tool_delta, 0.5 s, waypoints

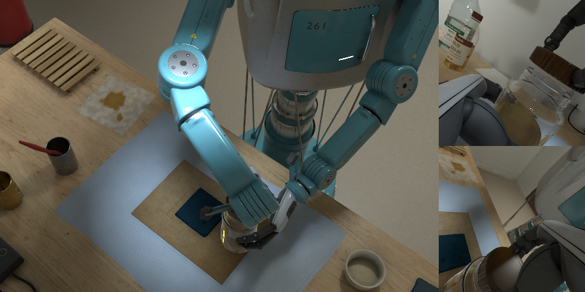R 68 975 494, 0 100 -1, 7 0 100, 66, tips 15 7 124, 21 88 125, 4 87 125. L 70 1084 494, -96 28 -4, -4 0 100, 78, tips 15 -2 124, 21 -95 126, 4 -95 125. Camera 1182, 2 84 55, 100 -2 0

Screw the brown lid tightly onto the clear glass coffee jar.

R500499513500500499486t501521499i499486500m501490499 L500500500500500500486t502459495i499528499m500516499
